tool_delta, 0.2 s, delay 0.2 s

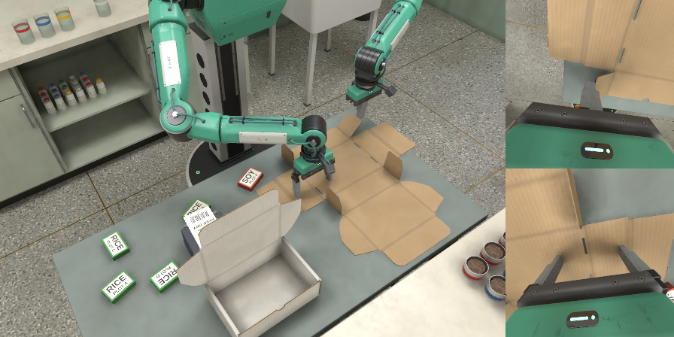R 137 1033 860, 5 100 -7, -84 0 -55, 110. L 315 982 1120, 1 100 0, -84 0 -54, 0. Base. Camera 1048, -3 74 67, 100 5 0

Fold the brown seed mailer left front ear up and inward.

R498500518501500500499 L501567506490500500500
